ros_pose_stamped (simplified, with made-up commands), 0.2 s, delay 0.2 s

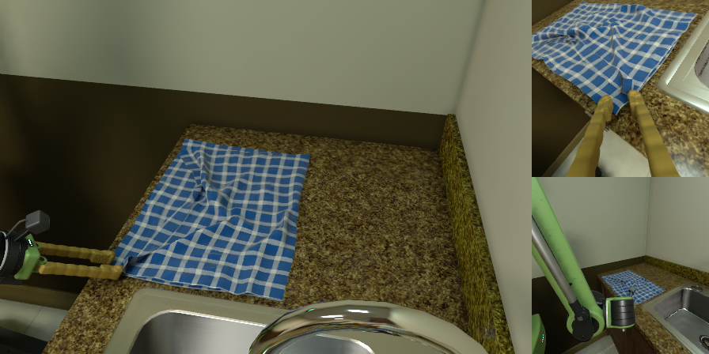R 588 16 933, 47 63 -61, 79 -62 -3, 23. Camera 1025 -463 1555, -24 77 -59, 95 30 0
pose: {position: {x: 0.5882, y: 0.0164, z: 0.9329}, orientation: {x: -0.811, y: -0.386, z: -0.389, w: 0.205}}
gripper: {position: 0.0232}

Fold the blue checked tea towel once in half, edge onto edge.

pose: {position: {x: 0.5632, y: -0.0127, z: 0.9510}, orientation: {x: -0.826, y: -0.378, z: -0.368, w: 0.199}}
gripper: {position: 0.0269}
